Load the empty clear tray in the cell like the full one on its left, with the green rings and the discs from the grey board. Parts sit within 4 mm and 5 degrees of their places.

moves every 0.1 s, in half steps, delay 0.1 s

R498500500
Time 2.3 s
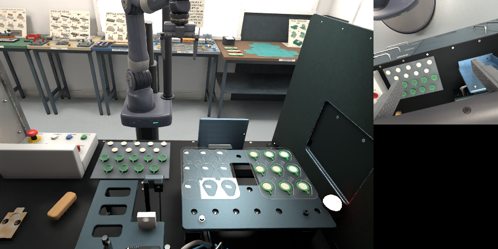C534 R495571467499600500600501505110e444529532

R498496500
R498486500e500488500
R498474500e500472500
R498462500e500460500
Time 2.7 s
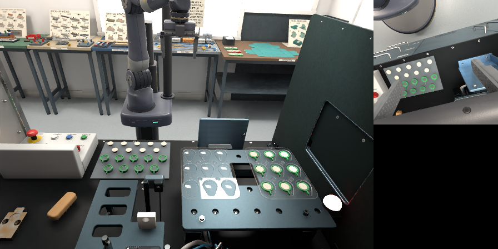C534 R495569467499600500600501505110e444528532

R498452502e500458500
R498446502e502458498
R498452500e502458498
R498458500e500458500
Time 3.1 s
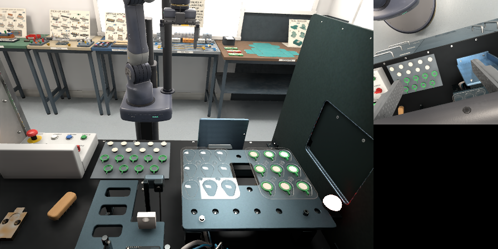C534 R495557467499600500600501505110e444517532

R498458500e500458500
R498458500e500458500
R498458500e500458500
R498458500e500458500
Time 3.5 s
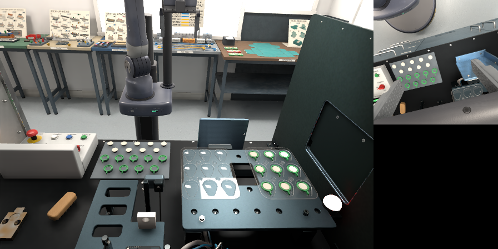C534 R495548467499600500600501505110e444508532

R498456500e500458500
R498458500e500458500
R498458500e500458500
R498458500e500458500
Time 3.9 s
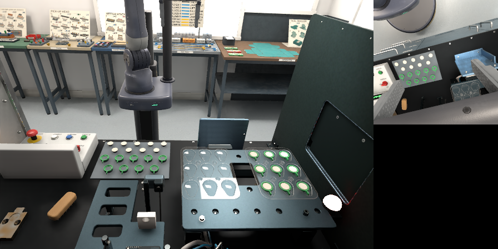C534 R495539467499600500600501505110e444499532

R498458500e500458500
R498462500e500458502
R498472502e498458502
R498482502e498472502
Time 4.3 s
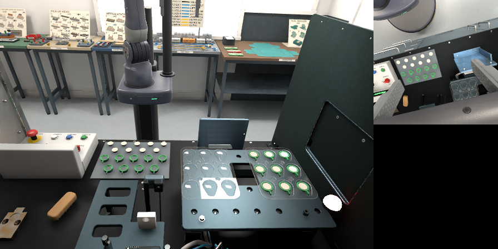C534 R495532467499600500600501505110e444490532

hold
hold
hold
B501505500
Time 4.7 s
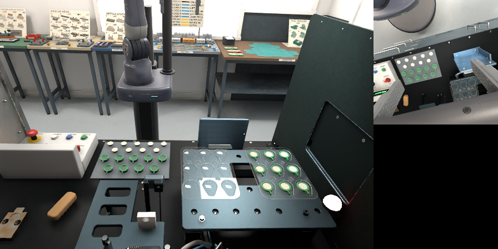C534 R495531467499600500600501505110e444489532

B504515499
B508528497
B511538496
B513547496
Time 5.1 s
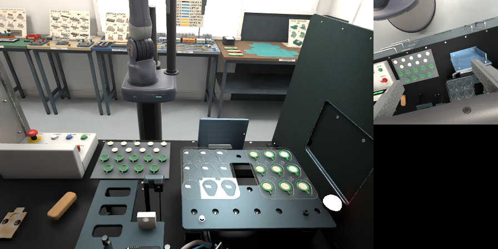C534 R503531465500600500600500504110e450489531

B515554496
B516559495
B517563495
B517564495
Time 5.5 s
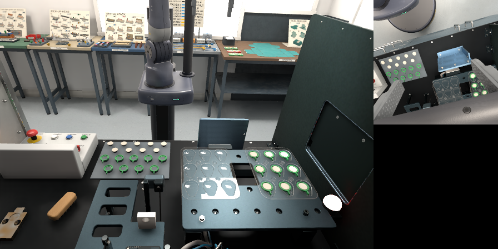C534 R529531458500600500600500503110e479489524

B517561495
B516555495
B514550496
B511541496
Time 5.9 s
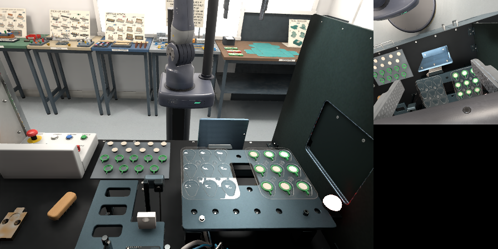C534 R551531452499600500600501502110e499489519

B508531497
B505519498
B503508500
hold
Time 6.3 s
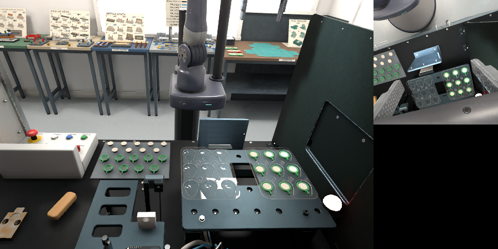C534 R562531449499600500600501501110e513489516

hold
hold
hold
hold
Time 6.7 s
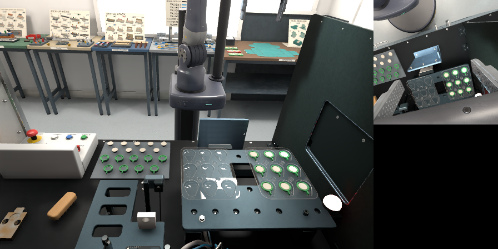C534 R562531449499600500600501501110e513489516

hold
R482514501500500500460
R466532500500500500460
R446552500500500500460
R432566498500500500460
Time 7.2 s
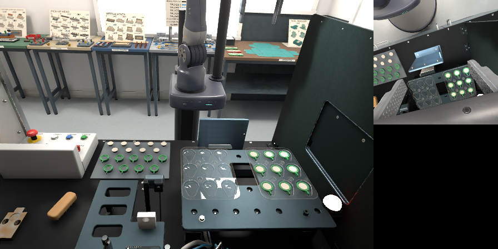C534 R557536449499600500600501501091e510488519

R426574497500500500460
R426576497500500500460
R427578493500500500466
R429580491
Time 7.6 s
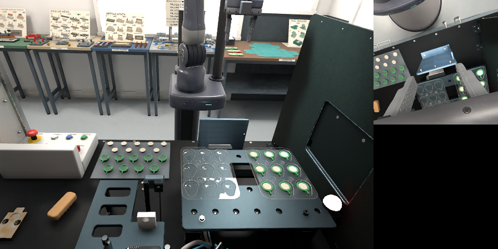C534 R541552448500600501600500501055e508489526

R433582488
R433584486
R433582488
R431584489
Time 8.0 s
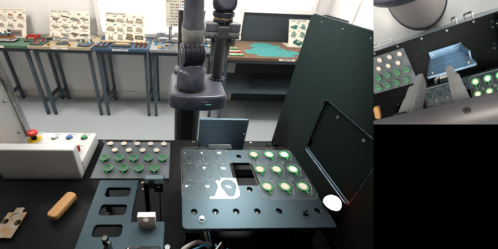C534 R529568446500600501600500501035e509489525

R431584491
R433582490
R431584493
R431584495
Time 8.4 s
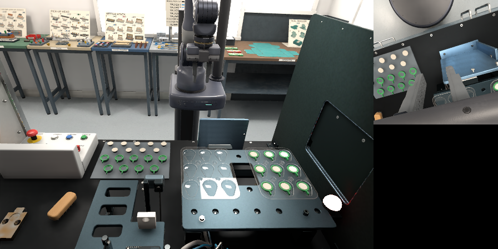C534 R512588444500600501600500501035e511488516

R432584496
R432582496
R430584497
R430582497
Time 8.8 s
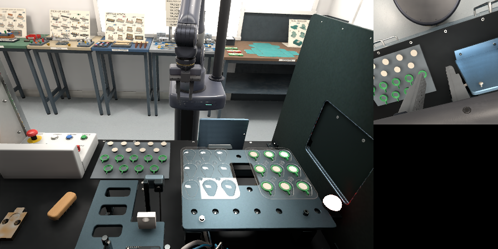C534 R498607444500600501600500501035e507490501

R432582496
R435586494
R450594495
R464600496
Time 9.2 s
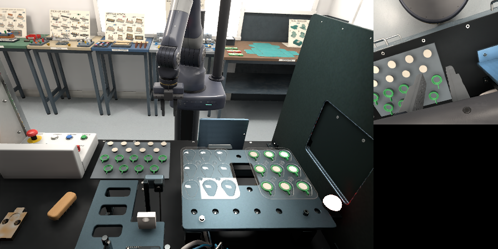C534 R484625443501600501600499501035e498497483

R478604497
R488600497
R496582498
R500558500498500500500
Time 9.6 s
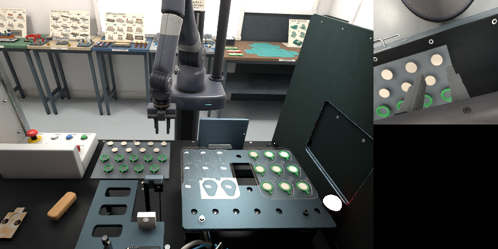C534 R480647443500600501600500501035e489509465

R500528500
R500508502
hold
hold
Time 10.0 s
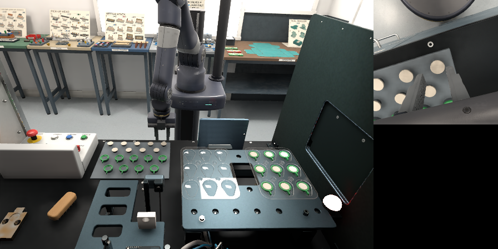C534 R480653443500600500600500501035e488512462

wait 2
R502512504500498500500
R505526508
R505526508
R502516504
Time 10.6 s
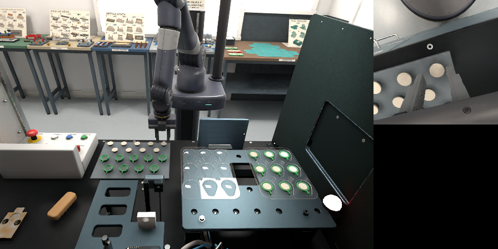C534 R480655443500600500600500502035e487514460

R500508502
hold
hold
R500500500500500500487
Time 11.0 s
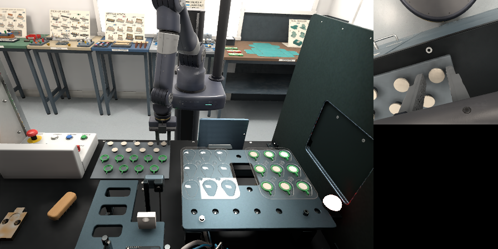C534 R481658444500600500600500502035e487516458

hold
hold
hold
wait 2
R500486494
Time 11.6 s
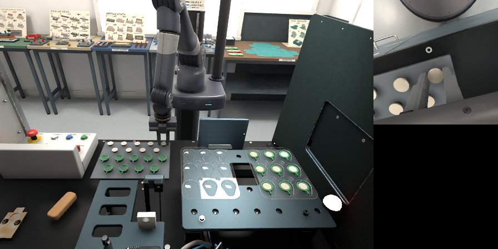C534 R481658444500600500600500502024e487516458

R501474482
R501472458
R504480434
R503488422
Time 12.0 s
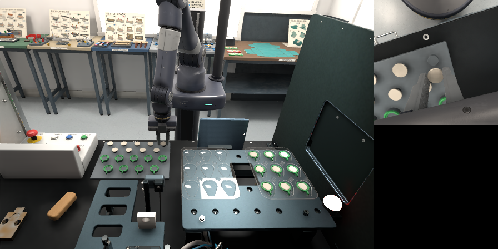C534 R481653435500600500600500502024e490514459

R503496424
R502500438498500500500
R501502458
R501500480
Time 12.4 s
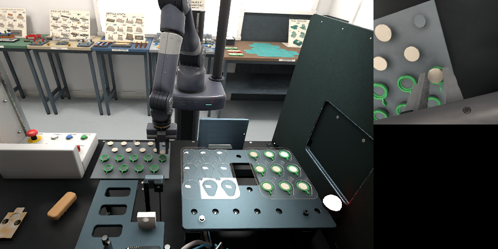C534 R481653421500600500600500502024e492517455

hold
R500498500
hold
R500500502
R500510502
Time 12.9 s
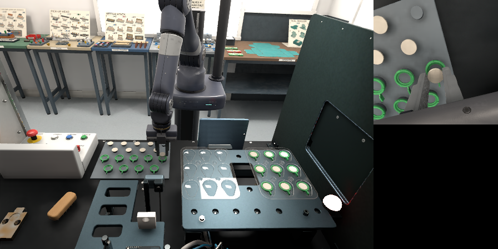C534 R481653420500600500600500502024e492517455

R500518502
R498516500
R498512500
R500506502
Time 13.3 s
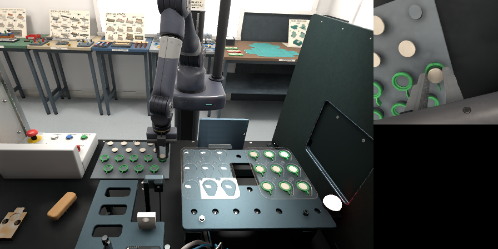C534 R481656420500600500600500502024e491520453

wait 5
R500498502
hold
hold
R500498502500500500506
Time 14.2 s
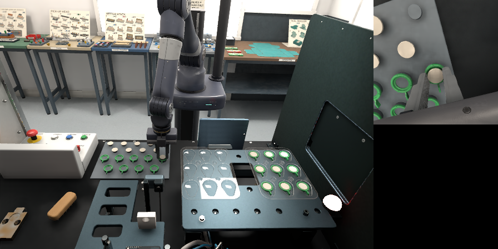C534 R481656420500600500600500502024e491520453

hold
hold
hold
hold
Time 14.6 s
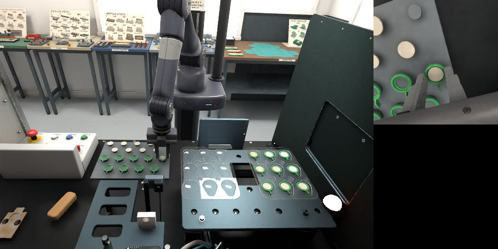C534 R481656420500600500600500502030e491520453

hold
R499498492500502500496
R499496482500504500487
R498496474500506500500
R498498472500508500493
R499502480
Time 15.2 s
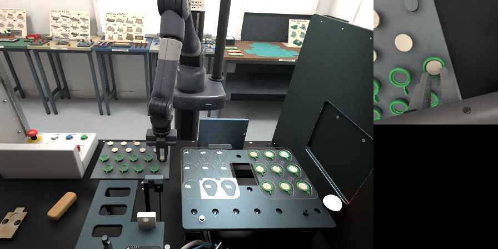C534 R481656417500600500600500499017e492521452

R501502490500502500500
hold
R500498500
R498498502500500500487
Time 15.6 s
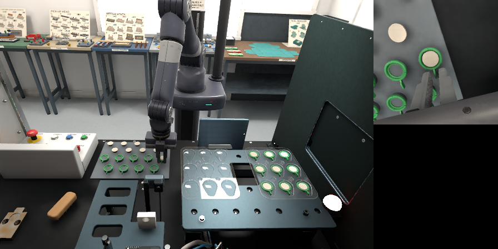C534 R481656414500600500600500497013e492522451

hold
hold
hold
hold
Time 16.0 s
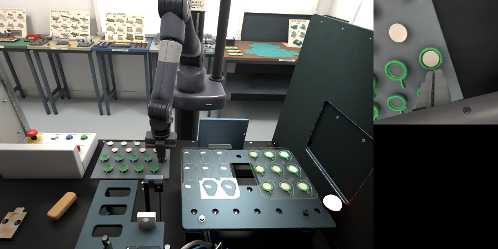C534 R481656414500600500600500497001e492522451

hold
R496480502
R492458505
R492430501
R498410494500498500500
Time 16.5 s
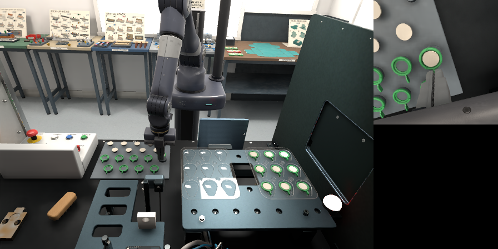C534 R480648414500600500600500497001e492517456

R509400483
R520404475500498500500
R532410464
R541420457500498500500
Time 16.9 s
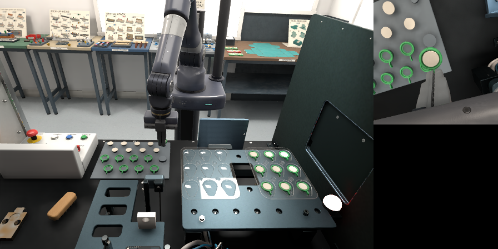C534 R483627408500600500600500498001e498507465

R552434444
R558450436
R564472430500498500500
R567488427
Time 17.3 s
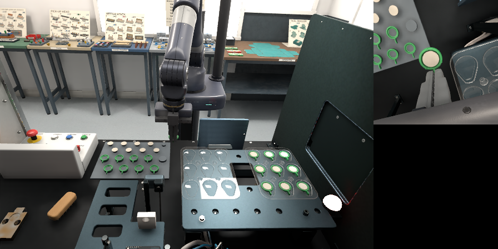C534 R494617397499600500600501499001e503507465

R569498425500498498500
R567500425500498498500
R567502425
R569504425
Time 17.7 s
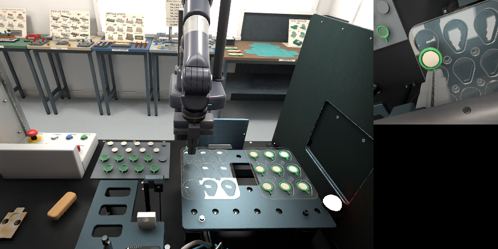C534 R509616380500600500600500501001e509515455

R569504425500498500500
R567502425
R567502427
R566502430498498498500
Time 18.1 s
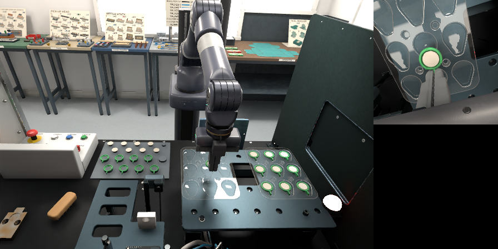C534 R525617361499600501600501502001e519533441

R550502443
R534500462
R517498481
R506498496
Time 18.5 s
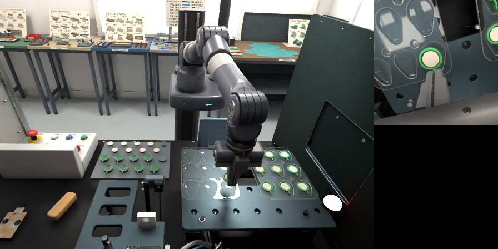C534 R534618352500600501600500502001e523546435

hold
hold
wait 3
R496498502
hold
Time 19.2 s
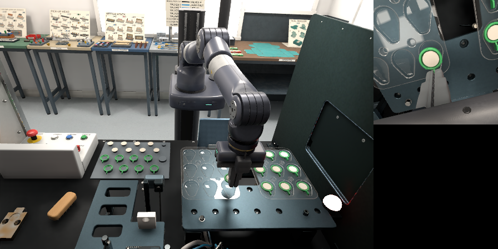C534 R534618352500600500600500502001e523546435

hold
hold
R500514504
R500530506
R498534506
